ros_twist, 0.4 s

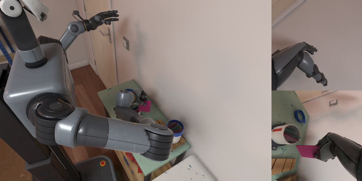R 478 51 203, 61 -18 -77, 32 95 3, 0, tips 17 40 124, 24 55 125, 6 55 125, -14 43 56. L 402 404 568, 83 -55 9, -55 -83 -6, 96, tips 17 13 122, 29 -106 124, 6 -107 125, -18 -107 121. Camera 209 -550 951, 24 67 -70, 95 -32 1

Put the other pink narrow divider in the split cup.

right_twist: {linear: {x: -0.066, y: 0.098, z: 0.001}, angular: {x: 0.01, y: -0.01, z: 0.72}}
right_gripper: {position: 0.000}
right_thumb: {thumb_x: 0.000, thumb_y: 0.000, thumb_z: 0.000}
right_index: {index_x: 0.000, index_y: 0.000, index_z: 0.000}
right_middle: {middle_x: 0.000, middle_y: 0.000, middle_z: 0.000}
right_ring: {ring_x: 0.000, ring_y: 0.000, ring_z: 0.000}
left_twist: {linear: {x: 0.000, y: 0.000, z: 0.000}, angular: {x: 0.00, y: 0.00, z: 0.00}}
left_gripper: {position: 0.096}
left_thumb: {thumb_x: 0.000, thumb_y: 0.000, thumb_z: 0.000}
left_index: {index_x: 0.000, index_y: 0.000, index_z: 0.000}
left_middle: {middle_x: 0.000, middle_y: 0.000, middle_z: 0.000}
left_ring: {ring_x: 0.000, ring_y: 0.000, ring_z: 0.000}
